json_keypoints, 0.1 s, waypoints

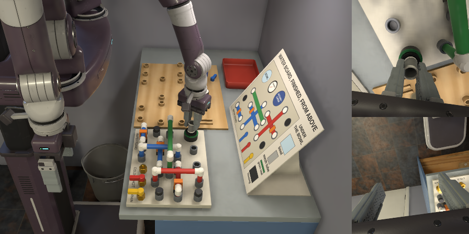R 94 -381 247, 0 0 -100, 0 100 0, 94. L 410 -23 79, -1 1 -100, -85 52 1, 23. Base. Camera 322 -905 828, 3 77 -63, 100 -1 4
{"right": {"points": [94.3, -381.6, 366.7, 94.1, -438.4, 246.7, 94.1, -324.4, 246.8]}, "left": {"points": [410.6, -24.1, 199.4, 391.6, -11.7, 79.6, 428.3, -34.2, 79.2]}, "base": [0.0, 0.0, 0.000]}

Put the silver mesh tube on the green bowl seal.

{"right": {"points": [94.3, -381.0, 366.8, 94.2, -438.0, 246.8, 94.2, -324.0, 246.8]}, "left": {"points": [410.0, -23.5, 193.4, 401.0, -17.6, 73.4, 418.2, -28.1, 73.3]}, "base": [0.2, -0.5, 0.000]}
